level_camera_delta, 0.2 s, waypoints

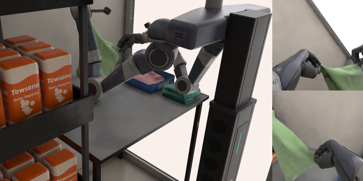R -53 515 1537, -62 71 -34, -69 -27 68, 0, tips 16 43 123, 22 56 125, 4 55 124, -12 52 122, -28 54 109. L -201 335 1392, -4 78 62, 11 62 -77, 0, tips 15 -45 121, 21 -58 125, 4 -56 124, -13 -53 122, -28 -55 109. Base. Camera 1560, 2 44 90, 100 -6 0

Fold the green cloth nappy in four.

R495475510518507495500t502518492i499489495m499496499r500501500l500501500 L475515490496474500500t502490495i499509497m500502499r500500500l500500500 B500500500
